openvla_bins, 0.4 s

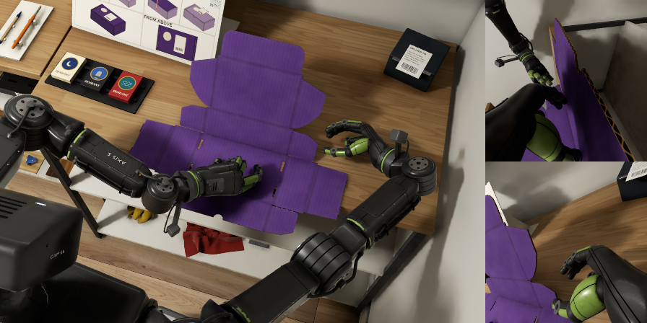R 200 -46 1191, -91 6 42, 23 -75 62, 40, tips 15 20 124, 24 74 125, 6 74 125, -10 40 66, -22 39 59. L -15 15 1202, 26 -42 87, -96 -18 20, 76, tips 10 -4 125, 21 -96 125, 6 -94 125, -10 -41 65, -21 -39 59. Base. Camera 1068, 1 -49 -87

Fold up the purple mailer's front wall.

127 129 108 155 165 111 106 128 128 128 128 128 128 128 128 128 128 128 128 128 128 128 125 113 113 96 119 131 213 128 130 128 128 126 128 128 127 128 128 129 129 128 128 128 128 128 128
